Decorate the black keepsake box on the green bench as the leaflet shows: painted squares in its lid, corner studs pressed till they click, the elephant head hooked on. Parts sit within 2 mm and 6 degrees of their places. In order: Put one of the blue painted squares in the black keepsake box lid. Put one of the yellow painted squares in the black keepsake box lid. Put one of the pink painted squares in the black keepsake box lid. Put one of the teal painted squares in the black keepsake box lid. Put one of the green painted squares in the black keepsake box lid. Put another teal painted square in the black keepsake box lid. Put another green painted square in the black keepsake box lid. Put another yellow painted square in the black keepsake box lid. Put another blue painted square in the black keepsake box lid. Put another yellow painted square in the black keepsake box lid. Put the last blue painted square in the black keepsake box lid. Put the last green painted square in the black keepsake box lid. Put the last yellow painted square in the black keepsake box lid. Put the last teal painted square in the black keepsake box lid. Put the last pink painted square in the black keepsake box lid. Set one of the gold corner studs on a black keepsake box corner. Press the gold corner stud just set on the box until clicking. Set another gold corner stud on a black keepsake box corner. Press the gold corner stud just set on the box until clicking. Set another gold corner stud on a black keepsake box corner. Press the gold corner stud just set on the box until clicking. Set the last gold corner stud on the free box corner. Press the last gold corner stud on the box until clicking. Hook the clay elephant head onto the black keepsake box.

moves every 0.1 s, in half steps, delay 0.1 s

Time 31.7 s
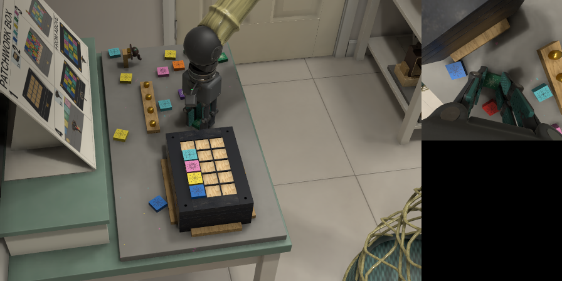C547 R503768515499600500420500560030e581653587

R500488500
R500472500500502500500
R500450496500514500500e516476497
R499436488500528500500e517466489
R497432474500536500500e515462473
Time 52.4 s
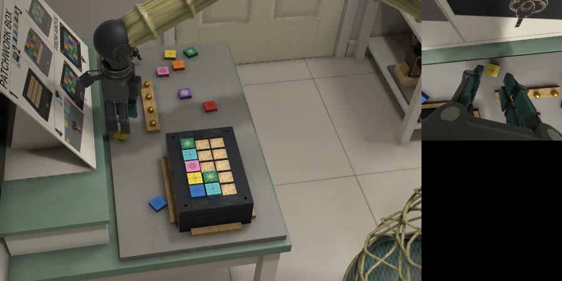C547 R456756503500600500521500598044e563665549

R500526498
R502552498
R502554500500502500500
R500534500
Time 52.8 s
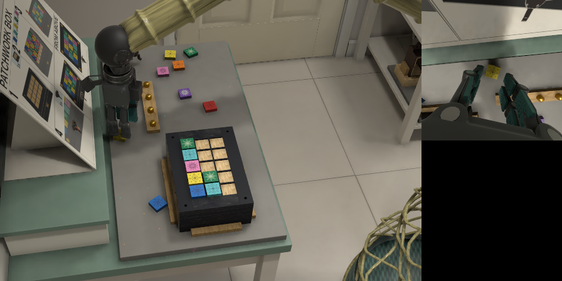C547 R457762503500600500521500598044e562667549

R500516500
R500510498
R500506500
hold
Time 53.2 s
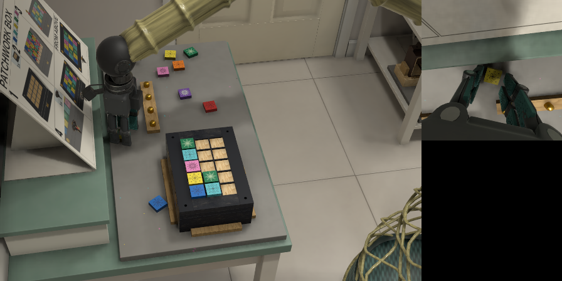C547 R456767503500600500521500598044e561670548

hold
R500500498500500500483
hold
hold
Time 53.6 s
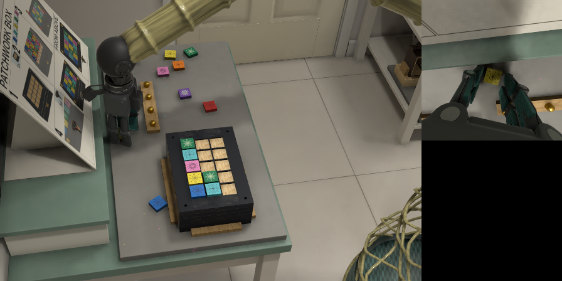C547 R456767503500600500521500598043e561670548

hold
hold
R502500500500500500497
hold
hold
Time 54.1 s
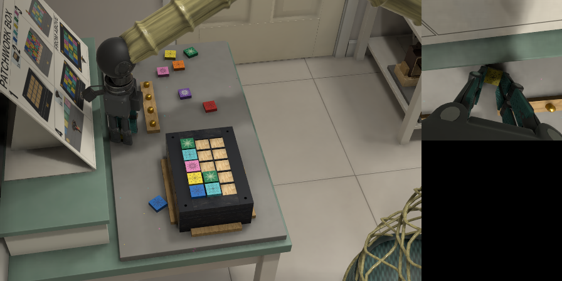C547 R457768503500600500521500598030e561670548

R500498500500500500497
R500500500500500500497
R500500500500500500497
hold
R500500500
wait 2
R500488500
R502472500500498500500e506488508
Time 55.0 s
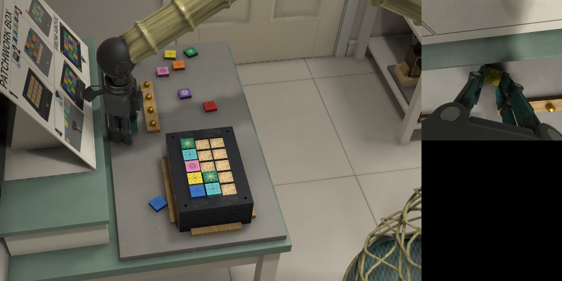C547 R457767503500600500521500598030e561670548

R508444496500494500500e513474509
R517422489500488500500e520458507
R540418472500484500500e530440506
R564432456500484500500e536432506
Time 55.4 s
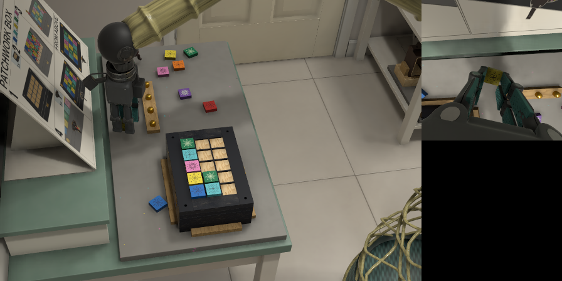C547 R459755502499600500515500599030e564664550

R579456443500482500500e538434504
R589474437500482498500e536440500
R593486437500482498500e534446498
R592488435500482498497e534450496
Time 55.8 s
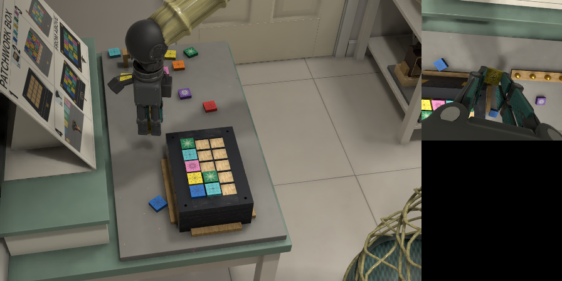C547 R477746490499600500502500600030e572650551

R594488435500482498497e532456492
R592488435500484498497e532458490
R591490437500484498497e529462488
R585494441500484498497e525468487
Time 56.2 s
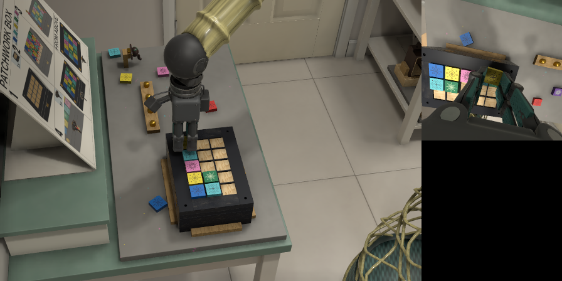C547 R499743474499600501488499599030e581637548

R567506452498488498500
R546518465498494498500
R523522483500498498500
R508518494
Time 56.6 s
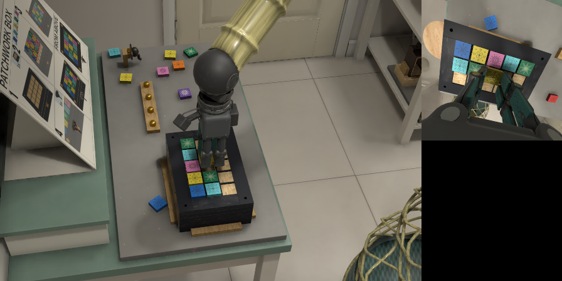C547 R509746467499600500482500598030e583634546

R502514498
R500510500
hold
hold
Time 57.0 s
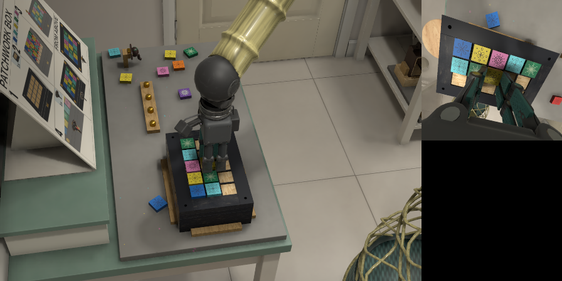C547 R509748467500600500482500598030e582635545

hold
R500500500500500500510
R500500500500500500507
hold
hold
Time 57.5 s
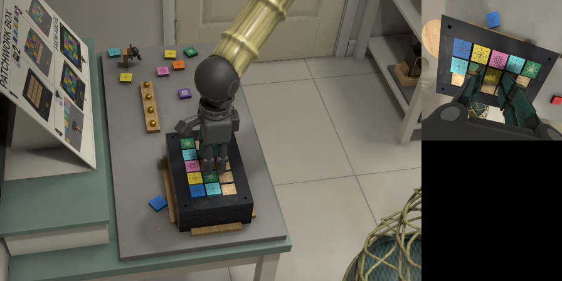C547 R509748467500600500482500598037e582635545

hold
hold
R502488500
R502478502500498500507
R503472518500488500500
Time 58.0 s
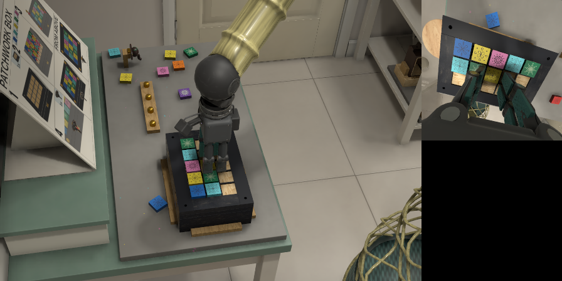C547 R510747467500600500482500598037e583634545

R506474534500476500500e507498548
R506482544500468500500
R509494546500464500500
R508500544500460500500
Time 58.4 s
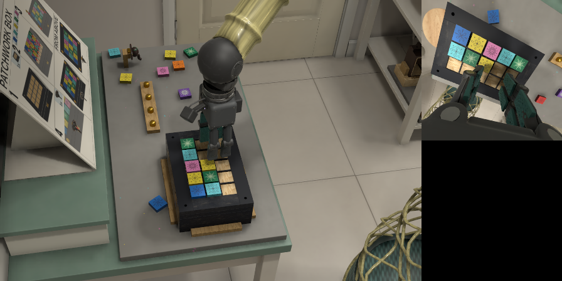C547 R511742474499600500464500593044e584633553

R508500544500460500500
R509500546500462498500e501516558
R509500546500462498500e501518558
R507500546502462500500e505516556
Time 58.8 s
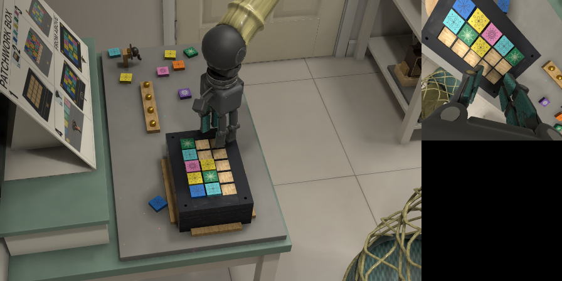C547 R513742484500600500438500579044e585636565

R508500544502462500500
R508498544500460500500
R509500546500460500500
R509500548500462500500
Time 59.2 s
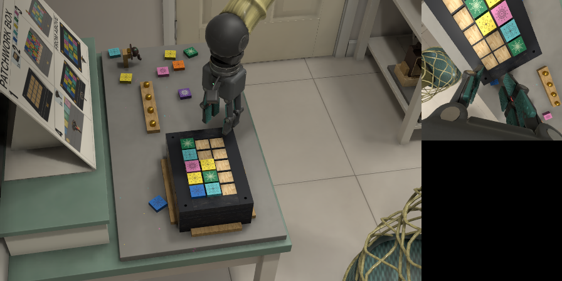C547 R515742495499600500416499554044e588640580

R507502546500462500500
R508506544500462500500e507524550
R508512542502462500500e505528548
R506522534502462500500
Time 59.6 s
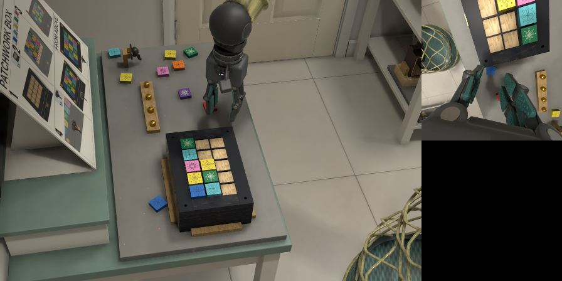C547 R516743503499600500405499532044e589643588

R503536524500464500500
R503560512500474498500
R502578506500486500500e474536503
R500576500e474534497
